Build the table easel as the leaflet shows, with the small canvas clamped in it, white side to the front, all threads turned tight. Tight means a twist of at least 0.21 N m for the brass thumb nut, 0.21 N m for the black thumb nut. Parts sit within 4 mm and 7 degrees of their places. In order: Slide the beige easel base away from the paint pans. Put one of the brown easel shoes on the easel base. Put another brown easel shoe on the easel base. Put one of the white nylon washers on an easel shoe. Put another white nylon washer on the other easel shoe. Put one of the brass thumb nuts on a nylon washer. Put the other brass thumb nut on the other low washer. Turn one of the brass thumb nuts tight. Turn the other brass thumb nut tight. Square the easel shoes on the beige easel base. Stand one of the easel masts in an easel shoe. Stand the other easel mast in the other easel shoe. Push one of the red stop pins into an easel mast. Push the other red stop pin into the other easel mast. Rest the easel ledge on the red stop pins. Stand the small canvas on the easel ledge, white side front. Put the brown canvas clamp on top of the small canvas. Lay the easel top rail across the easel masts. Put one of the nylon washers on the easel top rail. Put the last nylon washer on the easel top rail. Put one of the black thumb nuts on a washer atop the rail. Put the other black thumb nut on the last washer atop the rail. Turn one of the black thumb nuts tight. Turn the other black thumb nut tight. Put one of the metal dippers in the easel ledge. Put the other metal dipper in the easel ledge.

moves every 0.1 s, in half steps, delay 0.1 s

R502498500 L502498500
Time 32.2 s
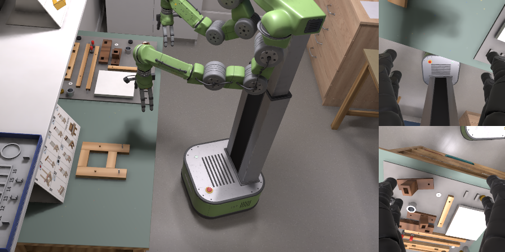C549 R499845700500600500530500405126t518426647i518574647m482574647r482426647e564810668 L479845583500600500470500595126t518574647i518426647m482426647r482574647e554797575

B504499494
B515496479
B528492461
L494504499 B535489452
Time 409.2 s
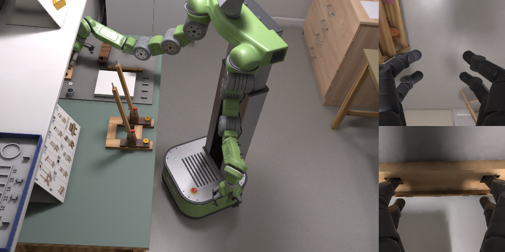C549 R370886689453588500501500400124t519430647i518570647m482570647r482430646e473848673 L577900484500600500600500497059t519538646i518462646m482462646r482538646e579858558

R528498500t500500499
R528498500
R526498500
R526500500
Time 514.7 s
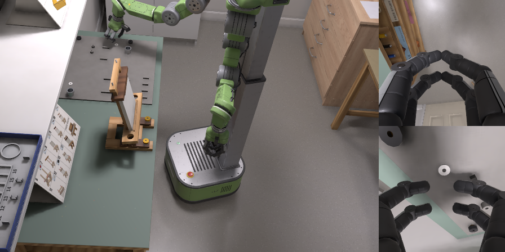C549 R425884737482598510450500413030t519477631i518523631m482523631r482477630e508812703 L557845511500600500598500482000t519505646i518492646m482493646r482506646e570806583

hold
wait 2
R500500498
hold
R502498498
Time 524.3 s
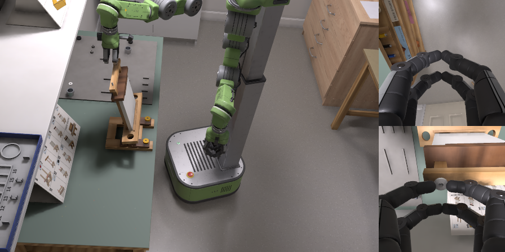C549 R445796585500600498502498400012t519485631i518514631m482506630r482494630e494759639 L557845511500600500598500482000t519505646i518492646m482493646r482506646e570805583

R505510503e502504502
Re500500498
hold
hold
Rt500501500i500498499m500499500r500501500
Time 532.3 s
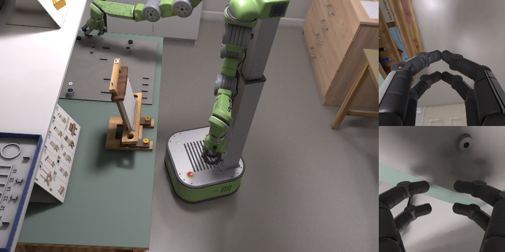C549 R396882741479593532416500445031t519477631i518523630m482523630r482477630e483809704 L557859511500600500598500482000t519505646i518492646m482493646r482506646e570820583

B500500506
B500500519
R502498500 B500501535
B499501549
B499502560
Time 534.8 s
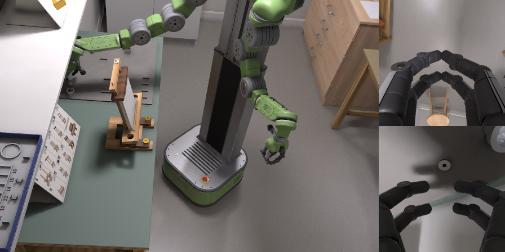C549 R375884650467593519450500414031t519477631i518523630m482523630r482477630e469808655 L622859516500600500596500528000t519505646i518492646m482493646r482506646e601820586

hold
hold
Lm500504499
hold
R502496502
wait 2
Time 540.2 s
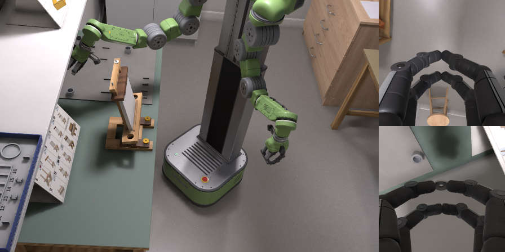C549 R397832608455589494473480406012t519485631i518514631m482506630r482494630e487806646 L622859516500600500596500528000t519505646i518492646m482493646r482506646e601820586

R552400443485480510500
R555404441486476512500
R559410436488472512500 Li500504499
R559428424493470507500
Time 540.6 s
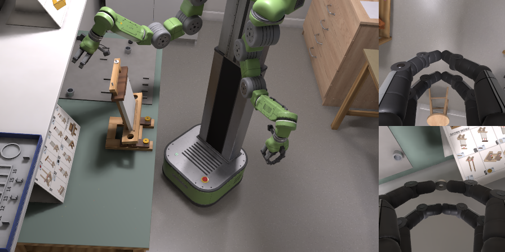C549 R408811595450584478489469406012t519485631i518514631m482506630r482494630e491803644 L622859516500600500596500528000t519505646i518492646m482493646r482506646e601820586

R559446412498466500500 Lr500497498
R555462400503464495500i500494497 Li500504498
R554472392509462491500m500497499r500503499
R554468392510462488500t500503498i500495497m500498499r500502499
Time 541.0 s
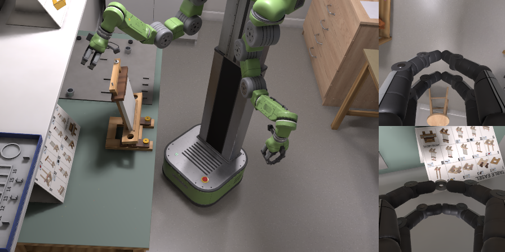C549 R420799576455582466512467406012t519485631i518514631m482506630r482494630e492797637 L622859516500600500596500528000t519505646i518493646m482493646r482506646e601820586

R557462398512462488500t500504498m500497499r500503499 Lr500497499
R563460409522460484500i500494497m500497498r500503498
R569462424531460481500m500496498r500504498
R568468453531466481500i500493497
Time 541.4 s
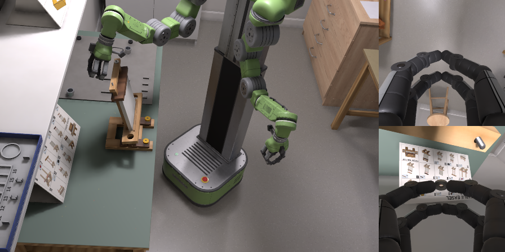C549 R432793554473590466535476409012t519485631i518514631m482506630r482493630e490781623 L622859516500600500596500528000t519505646i518493646m482493646r482507646e601820586

R558478481526474486500
R534488499515486492500i500495497m500498499r500502499
R511494504t500503498e504474497 Le500502498
Li500503499
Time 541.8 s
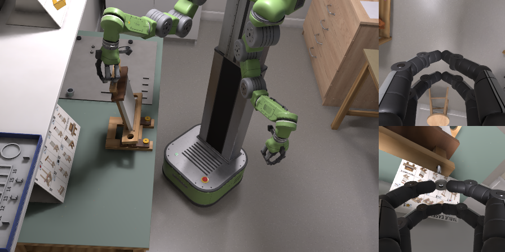C549 R445788547488597480550489414012t519485631i518514631m482506630r482493630e491764615 L623859516500600500596500528000t519505646i518493646m482493646r482507646e601820586

hold
R501502504
R505514503500498500500
R507526505500498502500
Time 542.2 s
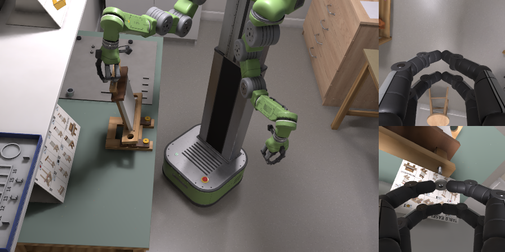C549 R444788548489597480550489414012t519485631i518513631m482506630r482493630e491763616 L622859516500600500596500528000t519505646i518492646m482493646r482507646e601820586

R505520505
R503506506
hold
Lr500496499
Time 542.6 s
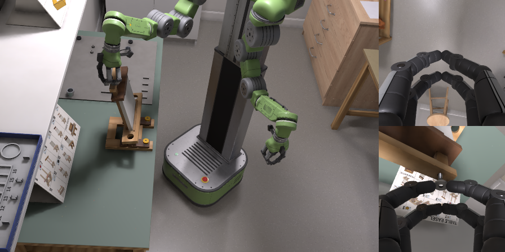C549 R445792548488597481551489415012t519485631i518513631m482506630r482493630e492766617 L622859516500600500596500528000t519505646i518492646m482493646r482507646e601820586

hold
hold
R499500504
R499500506
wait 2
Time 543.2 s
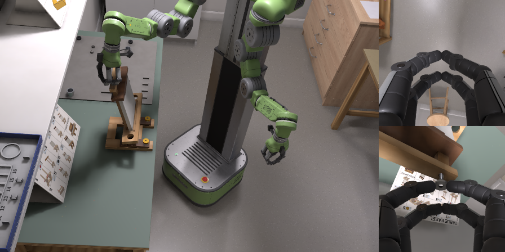C549 R445792548488597481551489415012t519485631i518513631m482506630r482493630e492767617 L622859516500600500596500528000t519505646i518492646m482493646r482506646e601820586

hold
R502506502
R504512501
R505514503500500502500
R505510503
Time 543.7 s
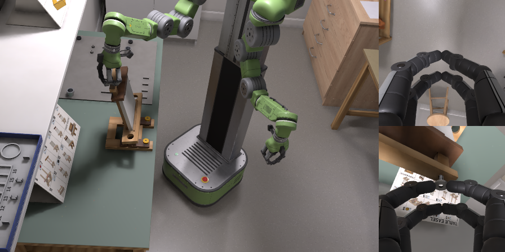C549 R445794548488597481551489415012t519485631i518513631m482506630r482493630e492768617 L622859516500600500596500528000t519505646i518492646m482493646r482506646e601820586

R505510503
R505514503
R503510504
hold
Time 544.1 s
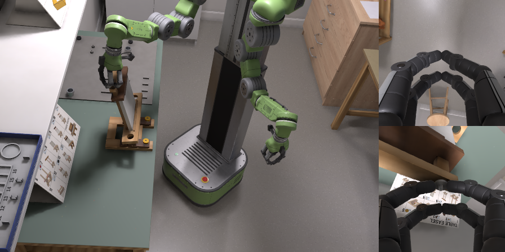C549 R446796548487597481551490415012t519485631i518513631m482506630r482493630e493770617 L622859516500600500596500528000t519505646i518492646m482493646r482506646e601820586

hold
hold
hold
Rt500502499i500498499m500499499r500501499
Rt500500499i500499500m500499500r500501500
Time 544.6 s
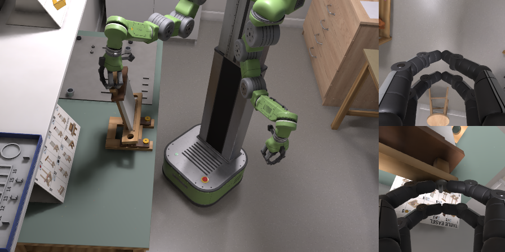C549 R446797548487597481551490415012t519485631i518514631m482506630r482493630e493771617 L622859516500600500596500528000t519505646i518492646m482493646r482506646e601820586

Rt500499500i500501500m500501500r500499500
Rt500498500i500502500m500502500r500498500
Rt500497500i500503500m500503500r500497500
Rt500496500i500504500m500503500r500497500
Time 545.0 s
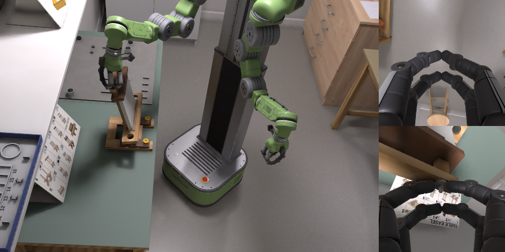C549 R446797548487597481551490415015t519484631i518514631m482508630r482492630e493771617 L622859516500600500596500528000t519505646i518492646m482493646r482506646e601820586

Rt500492500i500509500m500513500r500488500
Rt500493501m500514500r500487500
Ri500505500
hold
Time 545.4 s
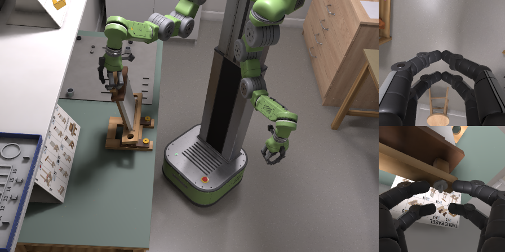C549 R446797548487597481551490415030t519477631i518522631m482519630r482481630e493771617 L622859516500600500596500528000t519505646i518492646m482493646r482506646e601820586

hold
Rt499499501
Rt499499500
hold
R499492504t500500499
R494478503
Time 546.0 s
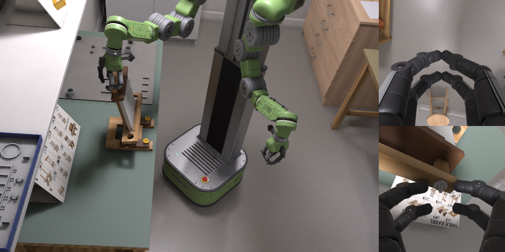C549 R446797548487597481551490415032t518475631i518523631m482523630r482478630e493771617 L622859516500600500596500528000t519505646i518492646m482493646r482506646e601820586

R492464503t501502499
R492460503t500502500
R494468503 Li500504498
hold
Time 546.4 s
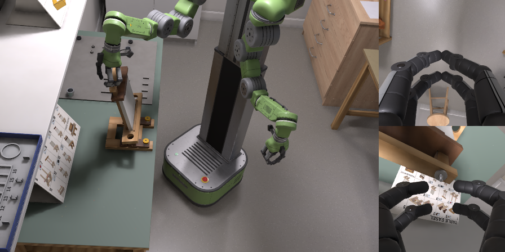C549 R445791548487597481551490415030t519476630i518523631m482523630r482478630e492766616 L622859516500600500596500528000t519505646i518492646m482493646r482506646e601820586

hold
R501498504
hold
hold
Rm500500501r500499501
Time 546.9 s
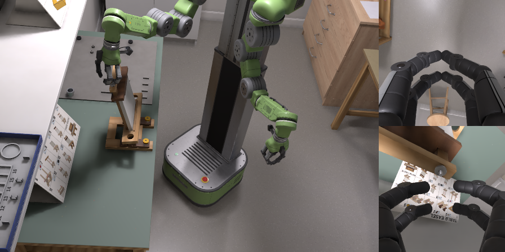C549 R445789548487597481551490415030t518477630i518523631m482523630r482478630e492764616 L622859516500600500596500528000t519505646i518493646m482493646r482506646e601820586

Rt500494506i500506505m500506506r500494506
Rt500480514i500522514m500522515r500478515
Rt500465516i500540516m500539516r500460516
Rt500459511i500544510m500544510r500456510
hold
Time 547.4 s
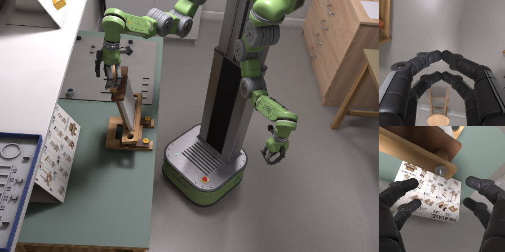C549 R445789548487597481551490415083t518452646i518550647m482550647r482450647e492764616 L622859516500600500596500528000t519505646i518493646m482493646r482506646e601820586

Rt501482499i500516499m500516499r500484499
Rm500505499r500495499 Li500503499
Rt500496499
R497500507498500500500t500504500i500497500m500497500r500503500
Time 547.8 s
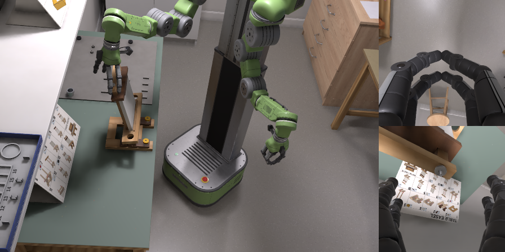C549 R445789548487597481551490415126t519427647i518574647m482574647r482426647e492764616 L622859516500600500596500528000t519505646i518493646m482493646r482506646e601820586

R477506520492506501500t500511500i500491500m500492500r500508500
R453512538486512502500t500512500i500488500m500489500r500512500
R433522565479518505500t500509499i500489499m500489499r500511499
R427530588473522510500t500506499i500489499m500490499r500511499 Lr500497498
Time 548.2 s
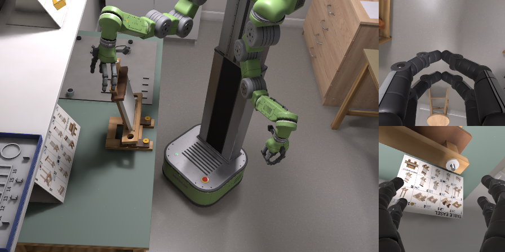C549 R438791552485596475547485413110t519438647i518564647m482565647r482436647e490769619 L623859516500600500596500528000t519505646i518492646m482493646r482506646e601820586

R438534611472524515500t500505500i500489500m500489500r500511500
R456534620476522514500t500505500i500488500m500488500r500512500
R468544618485520510500t500506500i500487500m500487500r500513500e527578579
R473558610497522505500t500507500i500488500m500488500r500512500e525558567
